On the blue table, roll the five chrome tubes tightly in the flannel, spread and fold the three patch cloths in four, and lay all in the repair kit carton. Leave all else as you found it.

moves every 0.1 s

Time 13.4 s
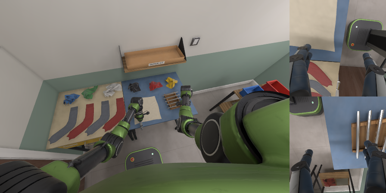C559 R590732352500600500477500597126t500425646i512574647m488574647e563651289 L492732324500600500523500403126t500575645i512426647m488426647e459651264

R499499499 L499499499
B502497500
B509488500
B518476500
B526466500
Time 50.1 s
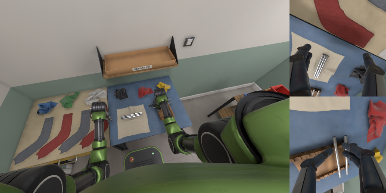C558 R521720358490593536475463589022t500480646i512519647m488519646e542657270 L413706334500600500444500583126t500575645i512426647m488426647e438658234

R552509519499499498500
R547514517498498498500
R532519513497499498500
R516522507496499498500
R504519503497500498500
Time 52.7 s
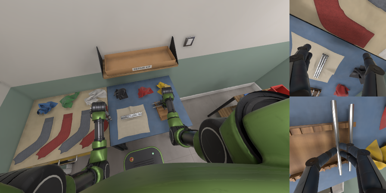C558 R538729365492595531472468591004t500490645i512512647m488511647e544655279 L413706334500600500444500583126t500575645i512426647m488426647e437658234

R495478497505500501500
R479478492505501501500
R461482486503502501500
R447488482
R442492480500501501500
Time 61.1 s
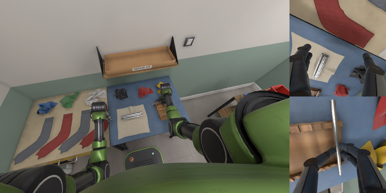C558 R536730375493595530472469591008t500487646i512512647m488512647e543652290 L413706334500600500444500583126t500575645i512426647m488426647e438658234

Rt500505500i500499499m500495500
Rt500499500i500499499m500497500
Rt500504498i500495497m500497498
Rt500507496i500492497m500495497
Rt500510496i500491497m500494497
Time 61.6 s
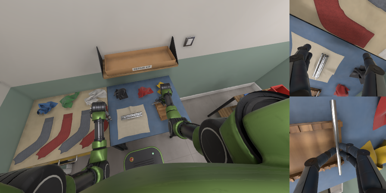C558 R536730375493595530472469591005t500488645i512511647m488511647e543652290 L413706334500600500444500583126t500575645i512426647m488426647e438658234

hold
Rm500494498
Rt500508497
Rm500493497
R500499499
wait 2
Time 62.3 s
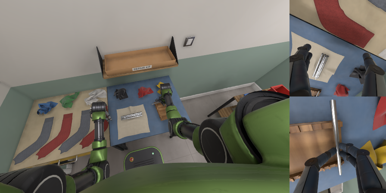C558 R536730375493595530472469591004t500489645i512510647m488510646e543652290 L413706334500600500444500583126t500575645i512426647m488426647e438658234

R500497499
R500493498501500500500
R499484498503500501500
R494477496505500502500
R479477488505501502500
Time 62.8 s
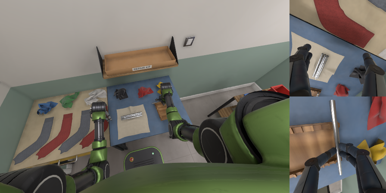C558 R535725374491594534472465590004t500489645i512510647m488510646e543653286 L413706334500600500444500583126t500575645i512426647m488426647e438658234

R462482479
R450489473501502501500
R445492471
R444495470501501501500
R444496469501501501500
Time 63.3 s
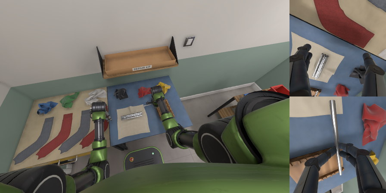C558 R513720363491593536475463589004t500489645i512510647m488510646e540655277 L413706334500600500444500583126t500575645i512426647m488426647e438658234

R444498469500501501500
R444499469499501501500
R444501469498501501500
R444502469497501500500
R444504469497501500500
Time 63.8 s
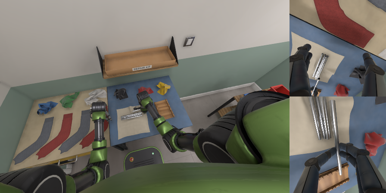C558 R491720350492593535476464590004t500489645i512510647m488510646e535656273 L413706334500600500444500583126t500575645i512426647m488426647e438658234

R445506469496501500500
R446510469496501501500
R448513472496501501500
R458518479496501501500
R471522487
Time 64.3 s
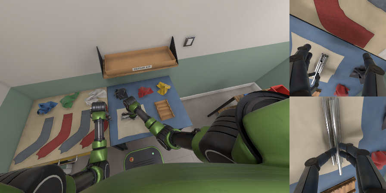C558 R468725338493595530478469592004t500489645i512510647m488510646e527654276 L413706334500600500444500583126t500575645i512426647m488426647e438658234

R485520493
R494513497
R499506498
hold
R501500499
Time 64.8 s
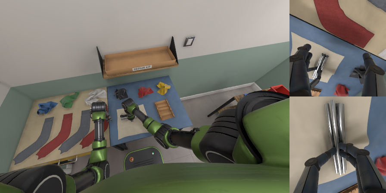C558 R464731336493595529478470593004t500489645i512510647m488510646e524653277 L413706334500600500444500583126t500575645i512426647m488426647e438658234

hold
Rt500506498i500494498m500495498
Rt500505498i500495498m500496498
hold
R501500500
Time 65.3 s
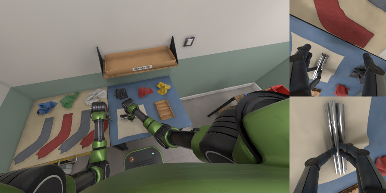C558 R464731336493595529478470593004t500489645i512510647m488510646e524653277 L413706334500600500444500583126t500575645i512426647m488426647e438658234

hold
hold
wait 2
Rt500502499i500497499m500498499
Rt500499500i500499500m500499500
Rt500498500i500502500m500502500
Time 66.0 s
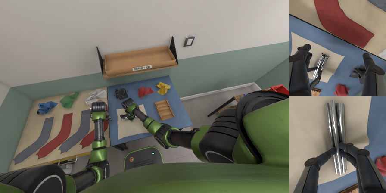C558 R464731337493595529478470593005t500489645i512511647m488511646e524653278 L413706334500600500444500583126t500575645i512426647m488426647e438658234

Rt500497500i500503500m500503500
Rt500496500i500504500m500504500
Rt500494501i500506500m500504500
Rt500493501m500503500
Rt500493501i500502499m500502500
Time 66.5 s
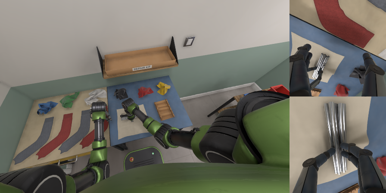C558 R464731337493595529478470593012t500486644i512516647m488515646e524653278 L413706334500600500444500583126t500575645i512426647m488426647e438658234

R501500499t500493501
Rt500494502
Rt500494502m500501500
R501500499
R501499500
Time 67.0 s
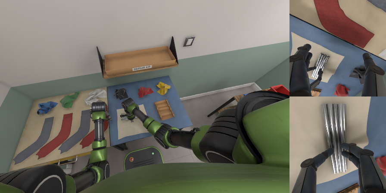C558 R464731337493595529478470593018t500482645i512517646m488517646e524653278 L413706334500600500444500583126t500575645i512426647m488426647e438658234

R501498500
R501498500
R501498499500500500500
R501499499t500499501
Rt500500501
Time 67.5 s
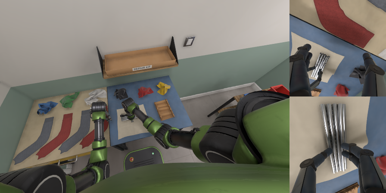C558 R464730337493596528478471593022t500478646i512517646m488517646e524653277 L413706334500600500444500583126t500575645i512426647m488426647e438658234

Rt500501500
Rt500502500
Rt500502500
R501499500500500500500t500492500i500509500m500509500
R501499500498500499500t500481499i500518500m500517500
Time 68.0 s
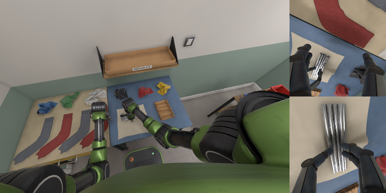C558 R464730337493596528478471593020t500480646i512517646m488517646e524653277 L413706334500600500444500583126t500575645i512426647m488426647e438658234

R500499501497500499500t500469498i500525500m500524500
R500499502495500499500t500477498i500519500
R500499502493500499500t500491499
R500499502492500498500t500501500
R500499502492500498500t500504501
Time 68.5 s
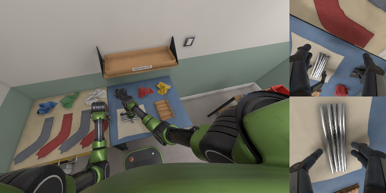C558 R464730337495598521478479595071t500453645i512542646m488541646e521651282 L413706334500600500444500583126t500575645i512426647m488426647e438658234

R500499502491500498500
R500499503492500498500
R500499503492500498500
R501499502493500498500
R501499501494500498500
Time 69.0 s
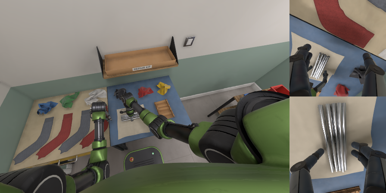C558 R464730338498600509477491597069t500456646i512542646m488542646e516647289 L413706334500600500444500583126t500575645i512426647m488426647e438658234

hold
R501499500
hold
hold
hold
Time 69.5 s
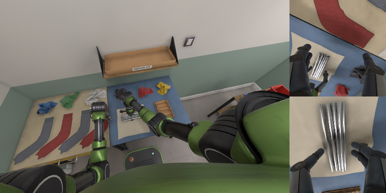C558 R464730339499600505477494597069t500456646i512542646m488542646e515645291 L413706334500600500444500583126t500575645i512426647m488426647e438658234

R500502499499500500500
R500505499
R501507499498500500500
R501508499
R501507500498500500500
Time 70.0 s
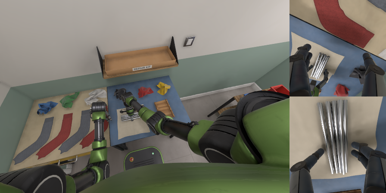C558 R464733339499600503477497597069t500456646i512542646m488542646e513644293 L413706334500600500444500583126t500575645i512426647m488426647e438658234

R501506500
R501504499
hold
R500500499500500500500
hold
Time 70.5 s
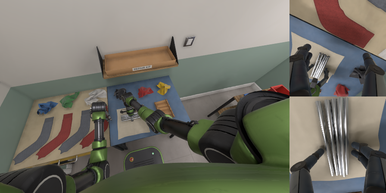C558 R464734339499600502477498597069t500456646i512542646m488542646e512643295 L413706334500600500444500583126t500575645i512426647m488426647e438658234

hold
Rt500504500i500496500m500496500
Rt500512500i500488500m500489500
Ri500489500m500489500
Rt500503499i500497500m500497500
Rt500504499i500497500m500496500
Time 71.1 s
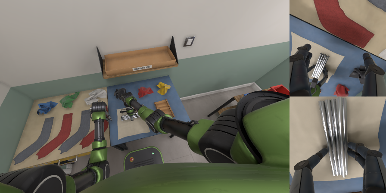C558 R464734339499600502477498597050t500466646i512533647m488533647e512642295 L413706334500600500444500583126t500575645i512426647m488426647e438658234

Ri500497500m500497500
Rt500504500m500496500
hold
Rt500503500i500497500m500497500
Rt500501500i500499500m500499500
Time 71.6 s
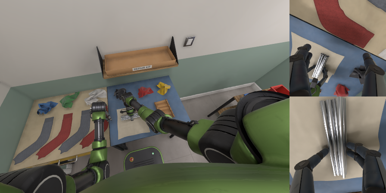C558 R464734339499600502477498597045t500468645i512530647m488530647e512642295 L413706334500600500444500583126t500575645i512426647m488426647e438658234

Rm500501500
Ri500501500m500501500
hold
hold
hold
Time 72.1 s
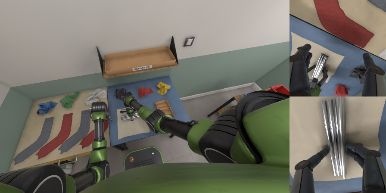C558 R464734339499600502477498597045t500469645i512531647m488530647e512642295 L413706334500600500444500583126t500575645i512426647m488426647e438658234

R501499499501500500500t500501500i500499500m500499500
R501499498503500501500t500503500i500497500m500497500
R501498498505500501500
R501498497507500502500t500503500
R501497497508500502500t500503499i500497499m500497499
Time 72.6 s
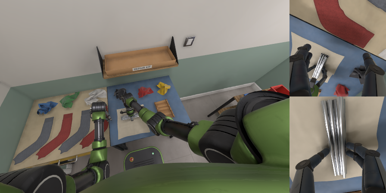C558 R464734338498600507477493597041t500471645i512529647m488528647e514645291 L413706334500600500444500583126t500575645i512426647m488426647e438658234

R502498497508500502500t500501500i500499500m500499500
R502498497507500502500
R501498498506500501500t500499501
hold
hold
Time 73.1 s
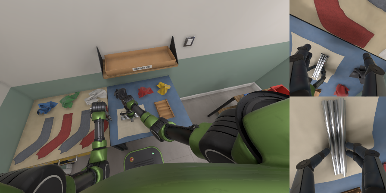C558 R464733338496599516477483596040t500471645i512528647m488528647e518649285 L413706334500600500444500583126t500575645i512426647m488426647e438658234

hold
hold
R501499498501500501500t500503500i500497500m500497500
R501499498503500501500t500504499
R501499497506500502500t500503500
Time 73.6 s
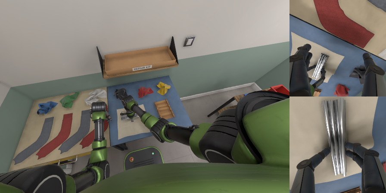C558 R464733338496598518477481596037t500472646i512527647m488527647e519650284 L413706334500600500444500583126t500575645i512426647m488426647e438658234

R501498497508500502500t500504499i500497499
R502498496509500502500t500504499m500497499
R502498496509500502500t500501500i500499500m500499500
R501499496507500502500
R501498497505500502500
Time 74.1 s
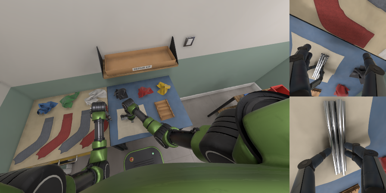C558 R464733337493595529478470593032t500475645i512525646m488525646e524653277 L413706334500600500444500583126t500575645i512426647m488426647e438658234

hold
hold
R501500499501500500500
hold
hold
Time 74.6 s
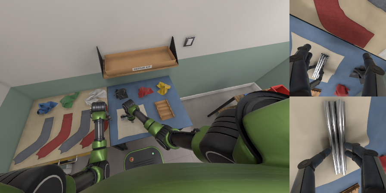C558 R464732337492594533479467592034t500474646i512525647m488525647e525653276 L413706334500600500444500583126t500575645i512426647m488426647e438658234

hold
R500499500499500500500t500496500i500504500m500504500
R500499501498500500500t500490500i500510500m500510500
R500499503496500499500t500490500
R500499504494500499500
R500500504493500498500t500496500
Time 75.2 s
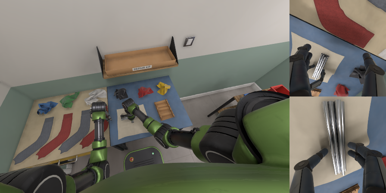C558 R464732337493595530478469593050t500466646i512533647m488533647e523652278 L413706334500600500444500583126t500575645i512426647m488426647e438658234

R499500504493500498500t500497500
R500500502492500498500t500499500
R500500502492500498500
R500500501492500498500
R500501501492500498500
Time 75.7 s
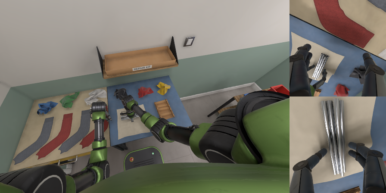C558 R464733339496598517477482596054t500464646i512535647m488535647e518649285 L413706334500600500444500583126t500575645i512426647m488426647e438658234

R500501501492500498500
R501502501492500498500
R500502500493500498500
R500502500493500499500
R500501500495500499500
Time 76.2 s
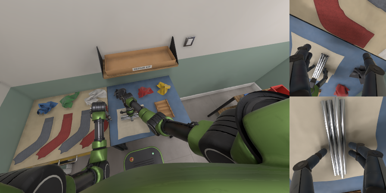C558 R464734339499600506477494597054t500464646i512535647m488535647e513644293 L413706334500600500444500583126t500575645i512426647m488426647e438658234

R501501500496500499500
hold
hold
hold
hold
R501499499t500508500i500492500m500492500
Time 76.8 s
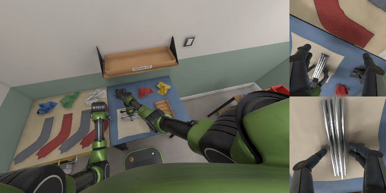C558 R464734339500600502477498597054t500464646i512535647m488535647e511642295 L413706334500600500444500583126t500575645i512426647m488426647e438658234

Rt500501500i500499500m500499500
Rt500505499i500496499m500496499
Rt500505499i500496499m500496499
Rt500505500i500495500m500495500
Rt500504501
Rt500501500i500500501m500500501
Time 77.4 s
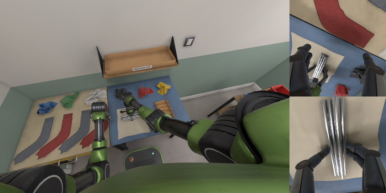C558 R464734339500600502477498597042t500470646i512529646m488529646e511642295 L413706334500600500444500583126t500575645i512426647m488426647e438658234

Rt500504499i500498500m500498500
Ri500498499m500498499
Rt500505499i500495499m500496499
Rm500496499
hold
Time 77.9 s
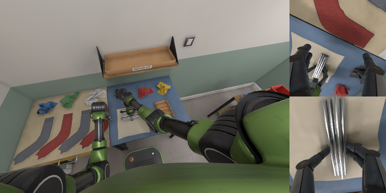C558 R464734339500600502477498597040t500471645i512529646m488529646e511642295 L413706334500600500444500583126t500575645i512426647m488426647e438658234

Ri500496499
hold
hold
hold
hold
hold
hold
hold
hold
hold
hold
hold
hold
hold
hold
hold
hold
hold
hold
hold
hold
hold
hold
hold
hold
hold
hold
hold
hold
hold
hold
hold
Rm500496499
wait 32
R501499499502500501500
R501499499504500501500
R501498498505500501500
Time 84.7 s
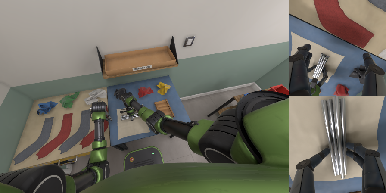C558 R464734339499600505477495597039t500472645i512528646m488528646e513643294 L413706334500600500444500583126t500575645i512426647m488426647e438658234

R501498498505500501500
R501498498505500502500m500497500
R501498498506500502500i500497500m500497500
R501498498506500502500i500497500
R501498497506500501500m500497500
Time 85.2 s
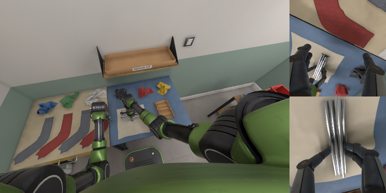C558 R464733339497599513477486596035t500474645i512525646m488526646e516647288 L413706334500600500444500583126t500575645i512426647m488426647e438658234

R501498497506500501500t500503500i500498500
R501499497505500501500t500503500i500498500m500498500
Rt500503500i500498500m500498500
R501499499502500501500t500503500i500498500m500498500
Ri500498500m500497500
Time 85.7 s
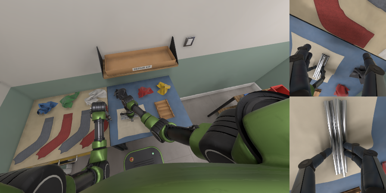C558 R464733338495598519477481596029t500477645i512523646m488523646e519649284 L413706334500600500444500583126t500575645i512426647m488426647e438658234

Rt500503500i500498500
Rt500498501i500501501m500500501
hold
hold
Rt500498500
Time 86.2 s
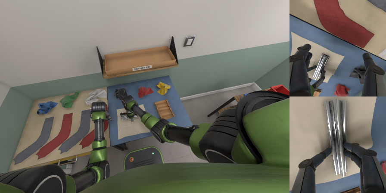C558 R464733338495598519477481595030t500476646i512523647m488523647e519650284 L413706334500600500444500583126t500575645i512426647m488426647e438658234

Rt500499500
Rt500500499
Rt500501500
R501500499m500500499
R502498499501500500500 Lt500491500i500509500m500509500
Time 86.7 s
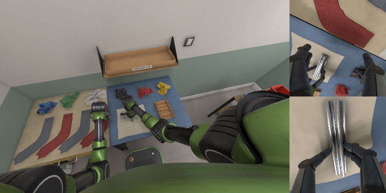C558 R464733338495598519477480595030t500476646i512523647m488523647e519650284 L413706334500600500444500583126t500575645i512426647m488426647e438658234

R503493498504500501500 Lt500488500i500512500m500512500
R505485497509500502500 Lt500489500i500511500m500511500
R507477496513500503500 Lt500489499i500511499m500511499
R505475497514497505500m500500501 Lt500489500i500511500m500511500
R499478500512493507500 Lt500489500i500511500m500511500
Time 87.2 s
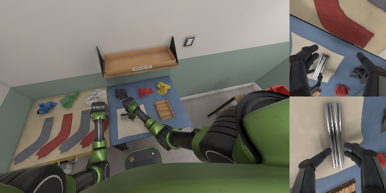C558 R466725338490594533477466591030t500476646i512523647m488523646e526654275 L413706334500600500444500583094t500556646i512445647m488445647e438658234

R493484505510487508500 Lt500488500i500512500m500512500
R488488508508483508500 Lt500489500i500512500m500512500
R486490509506481507500 Lt500489500i500512500m500512500
R486490509505481507500 Lt500488500i500512500m500512500
R487490508506481507500 Lt500488500i500512500m500512500
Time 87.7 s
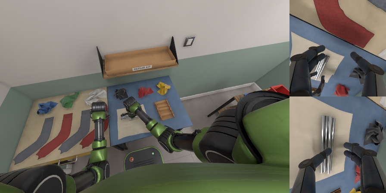C558 R460720341470588537460453579030t500476646i512523647m488523647e529655273 L413706334500600500444500583060t500539646i512462647m488462647e438658234

R488490506506480507500 Lt500488500i500512500m500512500
R488490505506480506500 Lt500488500i500512500m500512500
R488489505506480506500 Lt500497500i500502500m500502500
R489489505507480505500 Lt500492498i500506499m500506499
R490489504507480505500 Lt500498500i500501500m500501500
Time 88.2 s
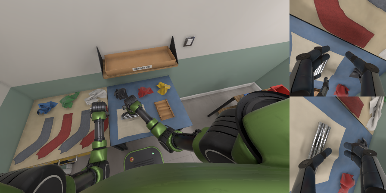C558 R454716344453582534445443561030t500476646i512523647m488523647e530655273 L413706334500600500444500583039t500528645i512472647m488472647e438658234

R491489502507480504500 Lt500492498i500507499m500507499
R492489502507480504500 Lt500498500i500503500m500503500
R493489501507480504500 Lt500496499i500503499m500503499
R494489501507480503500 Lt500491498i500507498m500507498
R495490500507479503500 Lt500499500i500501500m500501500
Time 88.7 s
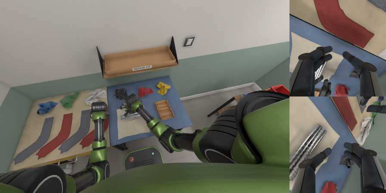C558 R450711345439575525434434536030t500476646i512523647m488523647e530655273 L413706334500600500444500583025t500521644i512478646m488478646e438658234

R496490500507479502500 Lt500503501i500499501m500499501
R497490500507480502500 Lt500506502
R497490499508480501500
R499491499508480501500
R500492499508480500500 L502498500500501501500i500499500m500499500
